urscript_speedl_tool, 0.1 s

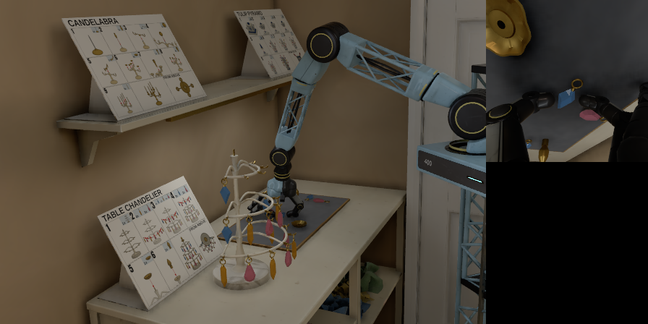R 109 773 2064, -4 97 24, -99 -6 9, 39, tips 0 -32 157, 30 125 157, 0 30 160, -30 125 157. Base. Camera 788, -1 26 97, 100 5 0

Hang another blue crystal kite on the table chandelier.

speedl(in_tool([0.006, 0.001, 0.000, 0.00, 0.00, 0.00]), a=5)
rq_move(189)
set_thumb([0.000, 0.000, 0.000])
set_index([0.000, 0.000, 0.000])
set_middle([0.000, 0.000, 0.000])
set_ring([0.000, 0.000, 0.000])
set_base([0.000, 0.000, 0.00])
